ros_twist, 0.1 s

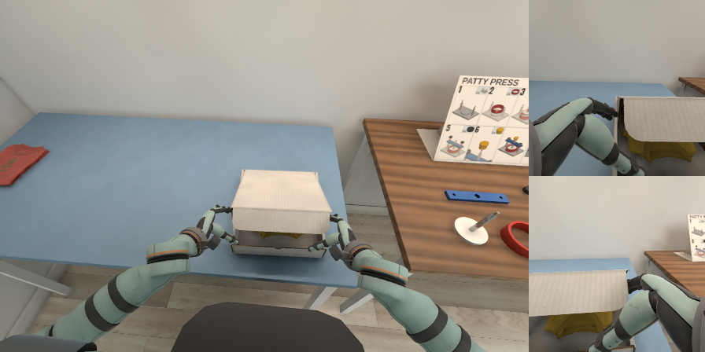R 353 -109 157, 27 65 -71, 92 -38 0, 81, tips 13 -11 103, 18 80 106, 3 89 105. L 353 117 158, 27 -65 -71, -92 -39 0, 81, tips 12 10 103, 18 -83 106, 3 -90 105. Base. Head 5 50. Camera 75 7 716, 63 6 -78, 9 -100 0

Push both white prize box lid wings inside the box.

right_twist: {linear: {x: -0.029, y: 0.001, z: -0.090}, angular: {x: 0.01, y: 0.01, z: -0.12}}
right_gripper: {position: 0.080}
right_thumb: {thumb_x: 0.000, thumb_y: 0.000, thumb_z: 0.000}
right_index: {index_x: 0.002, index_y: -0.015, index_z: 0.004}
right_middle: {middle_x: 0.000, middle_y: 0.000, middle_z: 0.000}
left_twist: {linear: {x: -0.036, y: -0.006, z: -0.076}, angular: {x: 0.00, y: 0.00, z: 0.00}}
left_gripper: {position: 0.080}
left_thumb: {thumb_x: 0.000, thumb_y: 0.000, thumb_z: 0.000}
left_index: {index_x: -0.002, index_y: 0.023, index_z: 0.002}
left_middle: {middle_x: 0.000, middle_y: 0.000, middle_z: 0.000}
cmd_vel: {linear: {x: 0.000, y: 0.000}, angular: {z: 0.00}}
head: {pan: 0.00, tilt: 0.00}
